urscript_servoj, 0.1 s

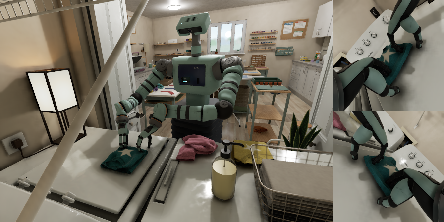R joints 39 31 -31 85 67 -66 16, 564 -124 31, 9 12 -99, 79 59 14, 40, tips 12 13 105, 18 65 105, 3 66 105. L joints 57 20 -63 86 41 -84 94, 534 -24 31, 14 -5 -99, -98 13 -15, 39, tips 12 -13 104, 18 -65 105, 3 -66 106. Torso joints 344. Base. Camera 1013 470 470, -76 -55 -35, -57 82 -6
servoj([0.6802, 0.5439, -0.5354, 1.4866, 1.1625, -1.1465, 0.2826]) # right
rq_move(129) # right
set_thumb([0.012, 0.013, 0.105]) # right
set_index([0.018, 0.065, 0.105]) # right
set_middle([0.003, 0.066, 0.105]) # right
servoj([1.0013, 0.3463, -1.1020, 1.5009, 0.7102, -1.4691, 1.6378]) # left
rq_move(130) # left
set_thumb([0.012, -0.013, 0.104]) # left
set_index([0.018, -0.065, 0.105]) # left
set_middle([0.003, -0.066, 0.106]) # left
set_torso([0.344])
set_base([0.000, 0.000, 0.0000])

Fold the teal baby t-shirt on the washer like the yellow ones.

servoj([0.6797, 0.5413, -0.5366, 1.4814, 1.1608, -1.1425, 0.2785]) # right
set_middle([0.003, 0.066, 0.106]) # right
servoj([0.9993, 0.3406, -1.1061, 1.4871, 0.7017, -1.4564, 1.6342]) # left
set_thumb([0.013, -0.013, 0.105]) # left
set_index([0.018, -0.066, 0.106]) # left
set_base([0.000, 0.000, -0.0004])
